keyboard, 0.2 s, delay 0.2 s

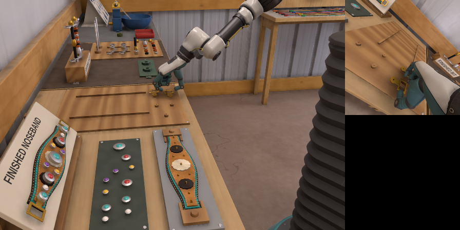R -18 484 1140, -3 100 -1, -98 -3 -18, 26, tips 16 18 107, 16 76 108, 6 44 74, -10 40 66, -21 39 59. Base. Camera 498, 0 46 89, 100 0 0

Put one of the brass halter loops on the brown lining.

> f1 x1
